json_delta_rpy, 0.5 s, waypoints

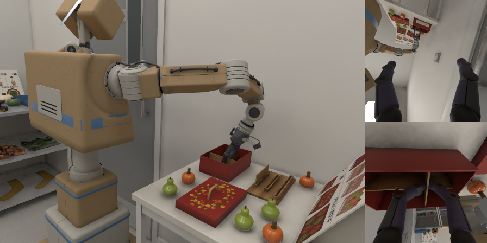R 385 -421 57, -10 36 -93, -99 -4 9, 0, tips 0 -6 146, 0 8 146. L 333 264 366, 23 -91 -35, 91 32 -26, 126, tips 0 75 146, 0 -74 147. Base. Camera -451 -858 450, 75 61 -25, 64 -77 5

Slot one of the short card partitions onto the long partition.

{"right": {"position": {"x": 0.4, "y": 0.3, "z": -14.0}, "rotation": {"roll": 0.0, "pitch": -0.2, "yaw": 0.0}, "thumb": {"thumb_x": 0.0, "thumb_y": -2.2, "thumb_z": 0.2}, "index": {"index_x": 0.0, "index_y": 2.2, "index_z": 0.1}}, "left": {"position": {"x": -0.2, "y": 0.0, "z": 0.2}, "rotation": {"roll": 0.0, "pitch": -0.1, "yaw": 0.0}}}
